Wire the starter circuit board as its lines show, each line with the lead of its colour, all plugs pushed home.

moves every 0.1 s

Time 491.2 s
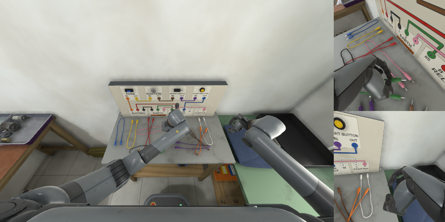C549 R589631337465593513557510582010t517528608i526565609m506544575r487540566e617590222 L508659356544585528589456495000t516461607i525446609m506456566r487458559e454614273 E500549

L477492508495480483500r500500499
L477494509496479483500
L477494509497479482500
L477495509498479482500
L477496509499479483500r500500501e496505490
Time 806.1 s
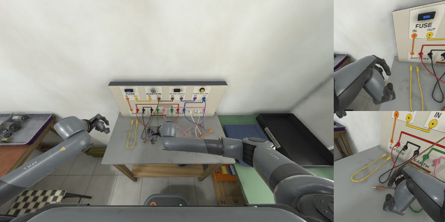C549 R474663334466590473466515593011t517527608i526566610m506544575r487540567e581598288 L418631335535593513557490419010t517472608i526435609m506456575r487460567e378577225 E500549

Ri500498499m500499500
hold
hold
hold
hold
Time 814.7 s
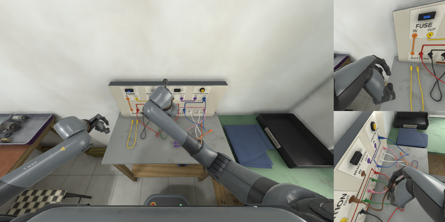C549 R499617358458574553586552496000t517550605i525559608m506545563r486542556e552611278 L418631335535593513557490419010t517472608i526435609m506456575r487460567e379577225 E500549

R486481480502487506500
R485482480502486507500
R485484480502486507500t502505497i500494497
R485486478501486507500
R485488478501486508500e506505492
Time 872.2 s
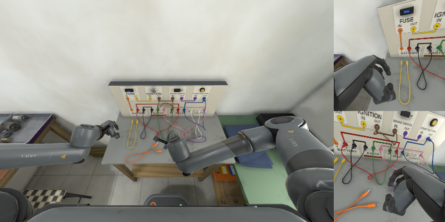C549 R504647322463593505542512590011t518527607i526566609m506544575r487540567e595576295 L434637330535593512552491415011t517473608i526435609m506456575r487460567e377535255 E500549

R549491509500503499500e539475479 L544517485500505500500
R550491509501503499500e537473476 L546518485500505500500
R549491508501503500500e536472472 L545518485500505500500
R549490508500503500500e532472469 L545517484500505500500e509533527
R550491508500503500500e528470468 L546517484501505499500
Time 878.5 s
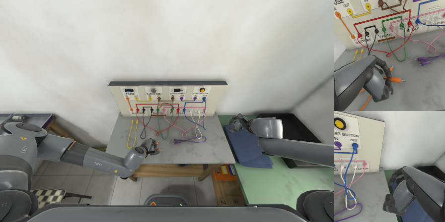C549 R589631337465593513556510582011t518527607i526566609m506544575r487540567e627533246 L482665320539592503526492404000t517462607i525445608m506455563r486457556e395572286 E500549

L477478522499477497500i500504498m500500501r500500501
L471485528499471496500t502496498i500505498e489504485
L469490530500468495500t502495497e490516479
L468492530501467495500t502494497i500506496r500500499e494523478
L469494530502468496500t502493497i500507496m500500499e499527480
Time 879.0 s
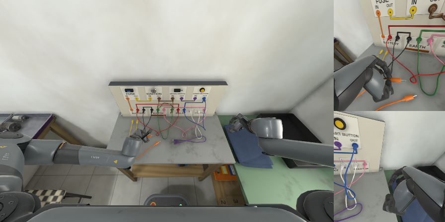C549 R589631337465593513556510582011t518527607i526566609m506544575r487540567e627533246 L467656335539589523571487431000t517462607i525446609m506455564r486457557e390575277 E500549

L470495531503468496500t502492496i500508495e504530483
L470494531503468496500e509533484
L470494531503468496500e514535486
L470495531504468497500e521537490
L470496531504468497500e528537494
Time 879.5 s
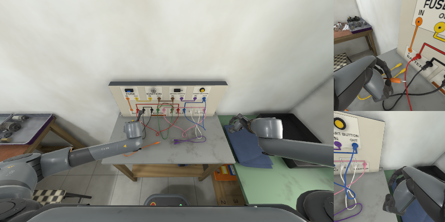C549 R589631337465593512556510582011t518527607i526566609m506544575r487540567e627533246 L449652353524584548597482483000t517462606i525446608m506455563r486457556e395592269 E500549

L470497533504468498500e536536499
L472500535504469498500e542532506
L480510532504477499500e542525509
L488518528503486500500e539518510
L495518521502493500500e531512508
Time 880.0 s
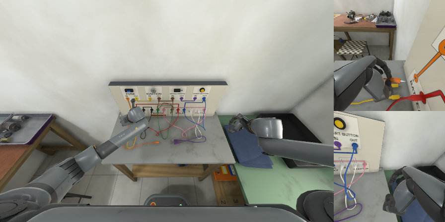C549 R589631337465593512556510582011t518527607i526566609m506544575r487540567e627533245 L435656370501581559593478528000t516462606i525446608m506455563r486457556e415607271 E500549

L499515515e522508505
L501508508501500501500e512504503
Lt502493497i500507496
Lt502496499i500504498
Lt502497499
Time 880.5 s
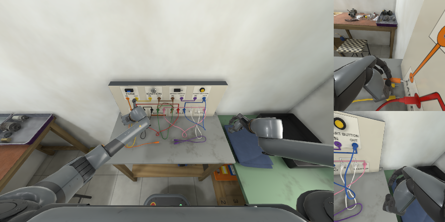C549 R589631337465593512556510582011t518527607i526566609m506544575r487540567e627533246 L434660375499580560593478530000t516462607i525446609m506455563r486457556e422609273 E500549

Lm500500501r500500501
L501499500500500499500
L501499502501496496500t501496499e509503500
L502498504502491494500e518506500
L503498505502491493500e520506501
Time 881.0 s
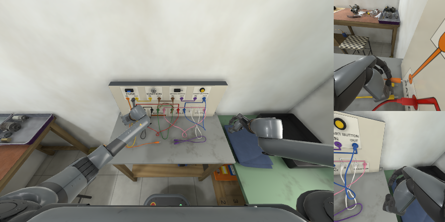C549 R589631337465593513556510582011t518527607i526566609m506544575r487540567e627533246 L435659375500579561589473536000t517462607i525446609m506455564r486457557e426611273 E500549

L502498504501492494500e518505501
L501499503501494496500e515504500
L500499502501496498500
L500499502e508502500
L500498503e508502500
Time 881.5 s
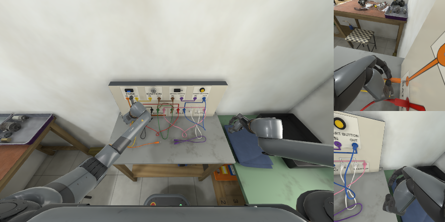C549 R589631337465593512556510582011t518527607i526566609m506544575r487540567e627533246 L435659377499578562583466544000t516462607i525446609m506455564r486457557e433612273 E500549

L500498503e507501500
L500496502e506501500
L500494502501500500500t502495498i499505497e505502498
L500493503502500500500i499506497e504502498
L500494503503500500500t503494497i500507496e502501498
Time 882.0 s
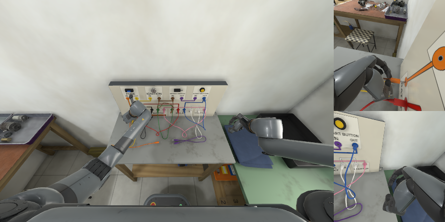C549 R589631337465593513556510582011t518527607i526566609m506544575r487540567e627533246 L435656378499578563583466543000t515461607i525446609m506455564r486457557e436613273 E500549

L501494503503500500500t503493497i499508495m500500499
L501494502502500500500t503492496i499509494r500500499
L501493503502501500500i499510494
L501495503502501500500
hold
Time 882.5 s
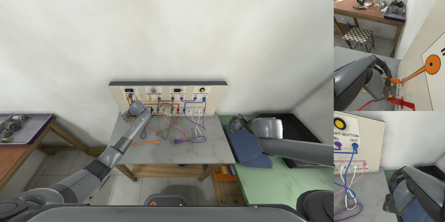C549 R589631337465593513556510582011t518527607i526566609m506544575r487540567e627533246 L435654379500575566583464542000t515461607i525445610m506455563r486457556e436614272 E500549

hold
L500499500
hold
hold
hold
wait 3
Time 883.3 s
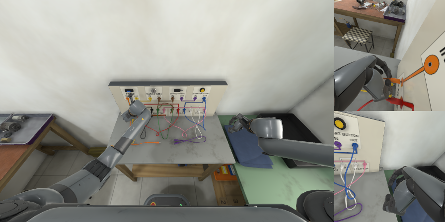C549 R589631337465593512556510582011t518527607i526566609m506544575r487540567e627533246 L435654379500575566583464542000t515461607i525445610m506455563r486457556e435614272 E500549

hold
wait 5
L501499504
L501499508
L501499512
L502499516
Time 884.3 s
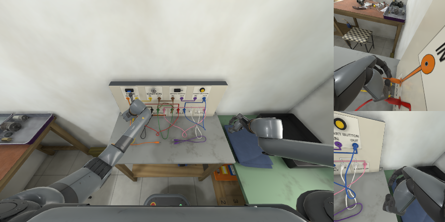C549 R589631337465593513556510582011t518527607i526566609m506544575r487540567e627533246 L435654381499575566583464542000t515460606i525445610m506455563r486457556e436613275 E500549

L502499516
L502498516
R501502502 L502498516
R501502503500501500500
hold
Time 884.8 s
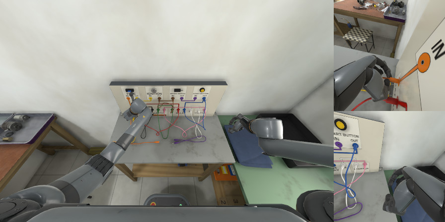C549 R589631337465593513557509582011t518527607i526566609m506544575r487540567e627533247 L435654383499575566583464543000t514459605i525444609m506455563r486457556e437612278 E500549

L502498515
L502498514i499511495
L502498509t504499500i499507497m500500503r500501503
L502499504t503507502i500498499m500500506r500503506
R500502503 L502500503t503513504i501492500m500501510r500501507
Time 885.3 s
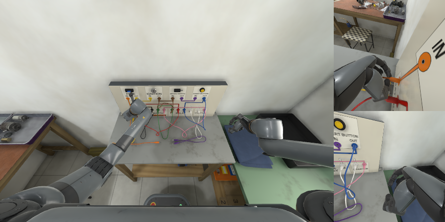C549 R589631337465593513557510582011t518527607i526566609m506544575r487540567e627533246 L436654382499575566583463542000t515460605i525442608m506456567r487459560e437613275 E500549

R499501502 L500499503t503515504i501492500r500500507
Lt503512502i501493500m500500508r500500505
R499500501500499500500 L498501500t500504499i500496500m500500506
Lt500500499i500499500
R499500501 L497501499m500499502
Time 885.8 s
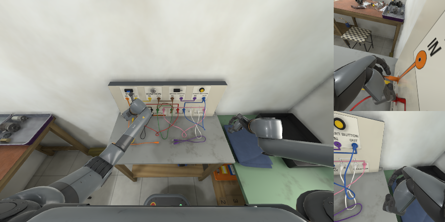C549 R588631337465593513556510582011t518527607i526566609m506544575r487540567e627533246 L436654382500575567583464541012t517473607i526433609m506457577r487459566e437613275 E500549

R499500501 L498497497i500502500
L499493495i500501500
L500487492m500499500
R500499499 L503483487499503500500m500500498
R501499498 L510483480498510501500m500501497e488507482
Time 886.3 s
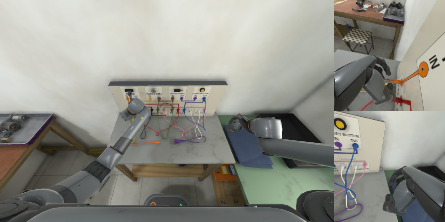C549 R588631337465593513556510582011t518527607i526566609m506544575r487540567e627533246 L436647377502575566585464538011t518473607i526435609m506455577r487459566e435614271 E500549

R501500499 L516487474498518502500m500501498e483508475
L520495471497524502500e481508470
L524502471496529503500e480506470
L525507472496530504500e479504472
L526509473497530504500e478500474
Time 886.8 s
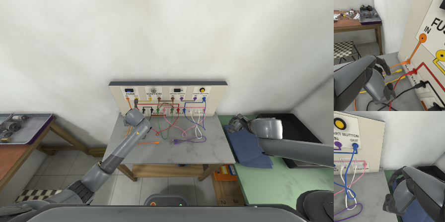C549 R589631337465593513556510582011t518527607i526566609m506544575r487540567e627533246 L450647361527580553596471494011t518473607i526435609m506456575r487459566e425618256 E500549

L526509474497530504500e477497477
L525508474497531504500e477495480
L525508474498530504500e477494483
L525509473498530505500e477491486
L525509474499530505500e478490490
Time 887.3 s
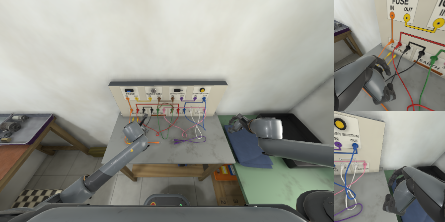C549 R589631337465593513556510582011t518527607i526566609m506544575r487540567e627533246 L465653345543586527579479443011t518473607i526435609m506456575r487459566e412615245 E500549

L525508475500530504500e479489493
L526509474500530504500
L525511475500530505500
L522515478500526504500
L517517483500520503500
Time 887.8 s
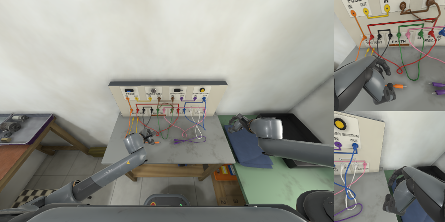C549 R589631337465593513556510582011t518527607i526566609m506544575r487540567e627533246 L478659331543590504541484410011t518473607i526435609m506456575r487459566e403610243 E500549

L510518490500512501500
L503517497500505500500
L501510499
hold
hold
hold
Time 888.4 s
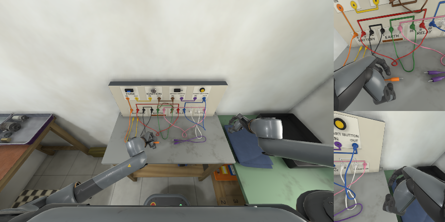C549 R589631337465593513556510582011t518527607i526566609m506544575r487540567e627533246 L480665329543590500534484407011t518473607i526435609m506456575r487459566e403609243 E500549

L499503503t500498500i500502500
L498508505501500501500t500497499i500502499m500500499e501500504
L498516507t500498500i500502500m500500499e503501504
L498521508i500501500e506504503
L499517505501499500500t500497499i500504499m500500498r500500498e505504501
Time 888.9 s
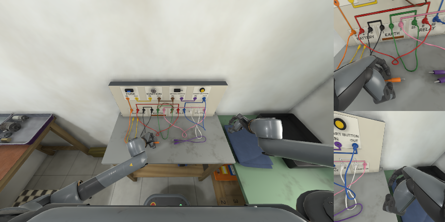C549 R589631337465593513556510582011t518527607i526566609m506544575r487540567e627533246 L479672332542591501534485407008t518471607i525437608m506456574r487459566e405610245 E500549

L499510501t500498500i500502500m500500501r500500501e503502500
L500505500500500500500t500498499i500502499m500500501r500501500e502501499
L500505499t501496499i500504499m500500498r500500498
Lt501493497i500507498
Lm500500497r500500497
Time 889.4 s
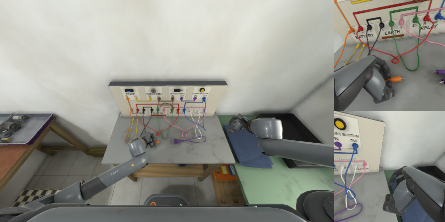C549 R589631337465593513556510582011t518527607i526566609m506544575r487540567e627533246 L479674333542591502534486407000t518465605i525443606m506456572r487460564e406611245 E500549

Lt500495499i500504499m500500497r500500497
Lt499506503i501493504m500500503r500500502
Lt499507504i501492505
Lt499508504i501491505
L499504499t499507503i501492504r500500504
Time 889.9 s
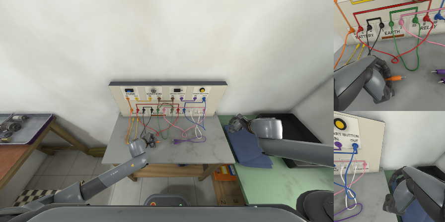C549 R589631337465593513556510582011t518527607i526566609m506544575r487540567e627533246 L479674333542591502534487407002t518467607i525442608m506456574r487460565e406611245 E500549

Lt498506503i500492504r500500502
Lt498505502r500500501
Li500493504
hold
Lt498502501
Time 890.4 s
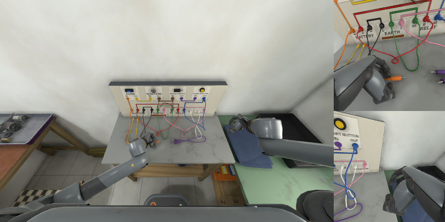C549 R589631337465593513556510582011t518527607i526566609m506544575r487540567e627533246 L479673333542591502534487407007t517471608i525439609m506456575r487460567e406611245 E500549

R500500501 Li501493503
L499506500t499501501
hold
Lt499500501
hold
Lt499499501
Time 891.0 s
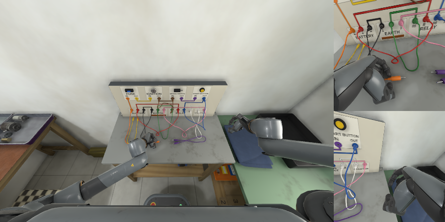C549 R589631337465593513556510582011t518527607i526566609m506544575r487540567e627533246 L479673333542591503534487407007t517470608i525438609m506456575r487460567e406611245 E500549

Li500495504
hold
Lt499499500
Lt499498500
hold
Lt500498500i500495503
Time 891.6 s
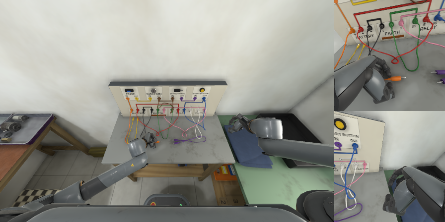C549 R589631337465593513556510582011t518527607i526566609m506544575r487540567e627533246 L479673333542591503534487407006t517469608i525438609m506456575r487460567e406611245 E500549

L499503500
L499498500
L498490501t500499499i500496502
L498482501499499500500t500500499
L496479502499496499500i500503498
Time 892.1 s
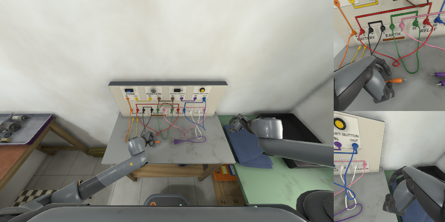C549 R589631337465593513556510582011t518527607i526566609m506544575r487540567e627533245 L479669333542591502535486407006t517468608i526434612m506456575r487460567e404610244 E500549

L497487502499496499500i500504497
Li500504497
Li500502499
Lt501500500
hold
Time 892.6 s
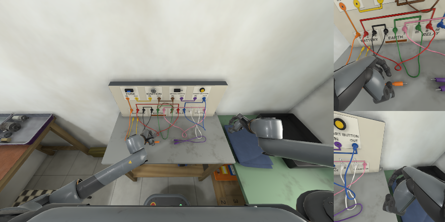C549 R589631337465593513556510582011t518527607i526566609m506544575r487540567e627533245 L478666334543590502538484409005t517468607i525438609m506456575r487460567e404610244 E500549

hold
hold
hold
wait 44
L501503499500501500500
L502508499
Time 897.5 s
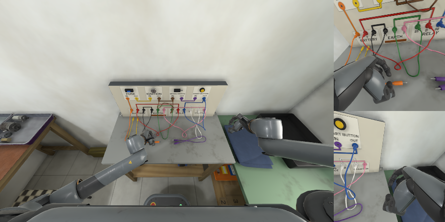C549 R589631337465593513556510582011t518527607i526566609m506544575r487540567e627533246 L478667333543590502537485408004t518468607i525438609m506456575r487460567e404610245 E500549

L503515500501502500500
L504520500501503500500
L502517499
L501509500
L500506499
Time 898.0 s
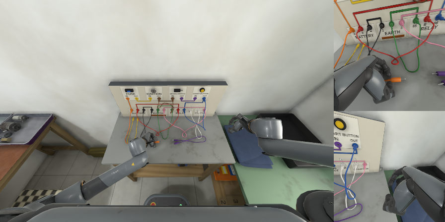C549 R589631337465593513556510582011t518527607i526566609m506544575r487540567e627533246 L480674334543590502535486407004t518468607i525440608m506456575r487460567e407612245 E500549

L500506499
hold
Lt499501501i500499502
hold
Lr500500499
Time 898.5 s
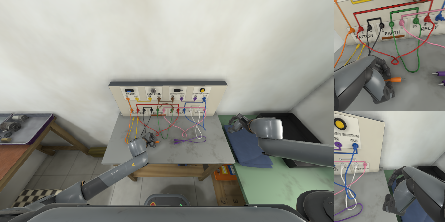C549 R589631337465593513556510582011t518527607i526566609m506544575r487540567e627533246 L480674334543590503535486407004t518468607i525440608m506456575r487460567e407612245 E500549

Lt499498501i500501502
L499505498t500496500i500503501
L499504498i500504501
L499504499t500496500i500504501
Li500504501
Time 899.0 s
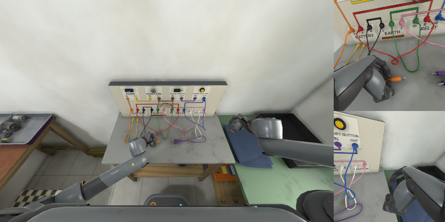C549 R589631337465593513556510582011t518527607i526566609m506544575r487540567e627533246 L479674334543590502535486407000t518465607i525444608m506456575r487460566e407612244 E500549

Lt499497501i499504501
Lt499502500i500499500
Lt500497499i500503498m500500499
Lt500493497i499507496m500500497r500500497
Lt501491497i499509496
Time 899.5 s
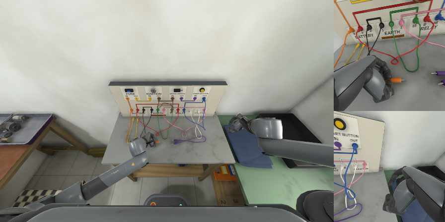C549 R589631337465593513556510582011t518527607i526566609m506544575r487540567e627533246 L480674334543590502535486407000t518464606i524447608m506456573r487460565e407612244 E500549

Lm500500497r500500497
Lm500500497r500500497
Lm500500497r500500497
L498499500m500500497r500500497
L498494500
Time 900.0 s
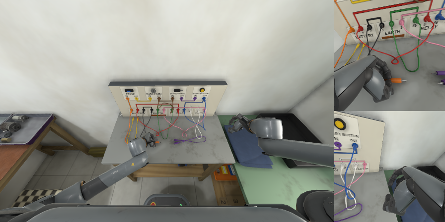C549 R589631337465593513556510582011t518527607i526566609m506544575r487540567e627533246 L479673333542591502535485407000t517463607i524448608m506456568r487460560e406612244 E500549

L499486501t501493497m500500497r500499497
L499480501500498500500t501496499i500504498m500500497e494495504
L494473504498493500500m500500497
L488468508496487499500t501497499m500499498r500499499
L481468513495480497500m500499500r500499500
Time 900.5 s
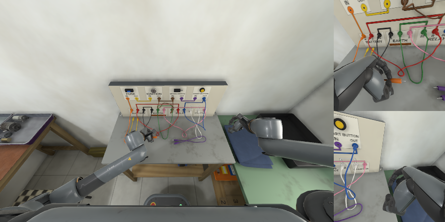C549 R589631337465593513556510582011t518527607i526566609m506544575r487540567e627533246 L475659336544590505548481414000t517463607i524448609m506456564r487458557e404610246 E500549

L475472516494473496500t501496498m500500501
L473476518493470495500m500500502r500500502e511506507
L473478518494470494500m500501502
L474480518494471494500m500500502r500501502
L473479519495470494500m500500502r500501502
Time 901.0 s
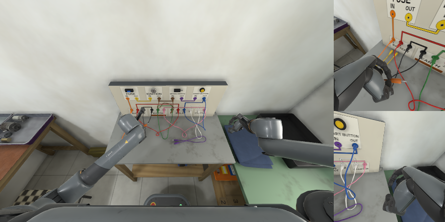C549 R589631337465593513556510582011t518527607i526566609m506544575r487540567e627533246 L461646346547586520583466455000t516463607i524448609m506456567r487459560e411614249 E500549

L474479519496470494500m500500502
L474479519496470493500e517504518
L474480519497470493500r500500501e516502520
L475480519498470493500e517501520
L475480520499470493500
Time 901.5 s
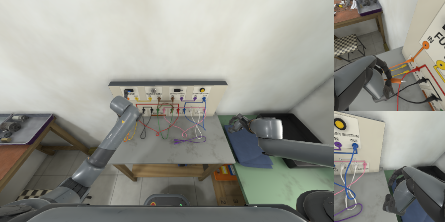C549 R589631337465593513556510582011t518527607i526566609m506544575r487540567e627533246 L446634357541581542587452509000t516463607i524448609m506456569r487459561e420616258 E500549

L475481521500471493500
L480487524501475494500
L485494526501481495500
L492500522500489498500
L498504517500496500500
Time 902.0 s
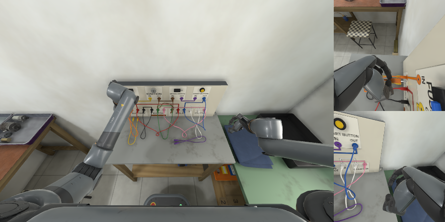C549 R589631337465593513556510582011t518527607i526566609m506544575r487540567e627533245 L437630370530578555574444538000t516463607i524448609m506456569r487459561e428613270 E500549

L500504509501499500500
hold
Lm500500499r500500498
Lm500500498r500499498
Lr500499498
